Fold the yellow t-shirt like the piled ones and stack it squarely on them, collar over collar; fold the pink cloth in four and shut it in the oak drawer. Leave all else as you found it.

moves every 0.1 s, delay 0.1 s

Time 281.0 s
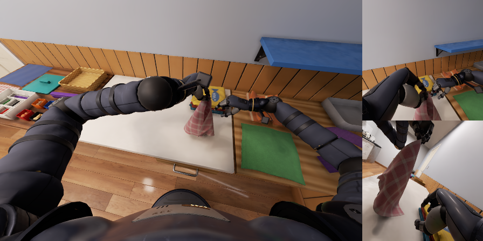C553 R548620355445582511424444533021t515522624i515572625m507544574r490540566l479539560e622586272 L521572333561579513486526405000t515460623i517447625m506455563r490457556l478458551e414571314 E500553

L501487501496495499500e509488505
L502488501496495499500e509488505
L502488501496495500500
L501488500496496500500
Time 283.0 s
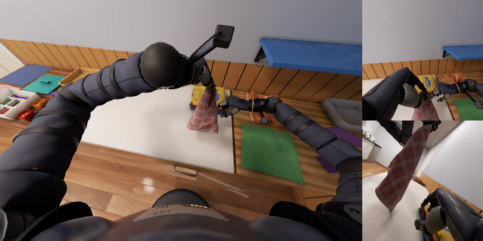C553 R548621355445582511424444533021t515522624i515572625m507544574r490540566l479539560e622587272 L522561333560579512500515401000t515460623i517447625m506455563r490457556l478458551e422563318 E500553

hold
hold
hold
hold
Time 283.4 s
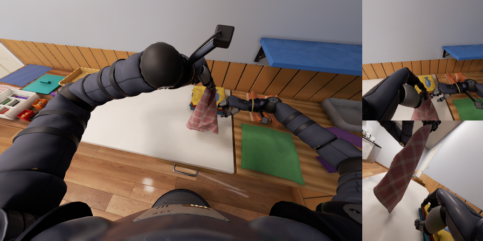C553 R548621355445582511424444533021t515522624i515572625m507544574r490540566l479539560e622587272 L522561333560579512500515401000t515460623i517447625m506455563r490457556l478458551e422563318 E500553

hold
hold
hold
hold
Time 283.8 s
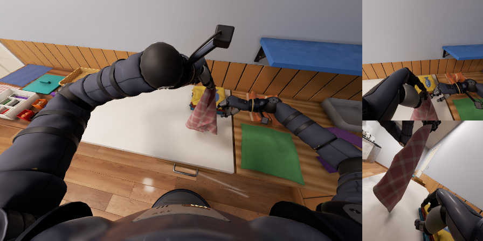C553 R548621355445582511424444533021t515522624i515572625m507544574r490540566l479539560e622587272 L522561333560579512500515401000t515460623i517447625m506455563r490457556l478458551e422563318 E500553

hold
hold
hold
hold
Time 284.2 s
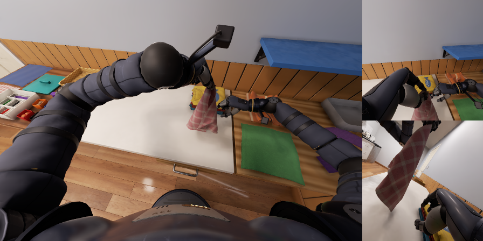C553 R548621355445582511424444533021t515522624i515572625m507544574r490540566l479539560e622587272 L522561333560579512500515401000t515460623i517447625m506455563r490457556l478458551e422563318 E500553

hold
hold
hold
L499500501
